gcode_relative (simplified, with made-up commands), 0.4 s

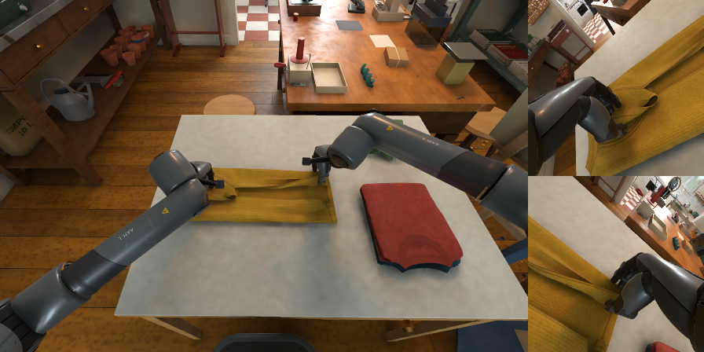R 586 -168 775, -7 0 -100, 100 0 -7, 36, tips 17 21 124, 26 73 125, 6 73 125, -15 70 121. L 521 163 779, -7 0 -100, -100 1 7, 34, tips 17 -21 123, 26 -71 126, 6 -71 125, -15 -70 121. Base. Head 0 52. Camera 125 0 1354, 62 0 -79, 0 -100 0

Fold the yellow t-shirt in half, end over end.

T1 G91 G1 X-6.2 Y0.5 Z0.3 A0.0 B4.6 C-0.1 S36.2
T1 M100 (index) 0.1 -1.1 0.1
T2 G91 G1 X-7.1 Y-0.2 Z0.7 A0.2 B4.9 C0.0 S35.9
T2 M100 (thumb) 0.0 -1.3 -0.1
T2 M100 (index) 0.3 -0.1 -1.5
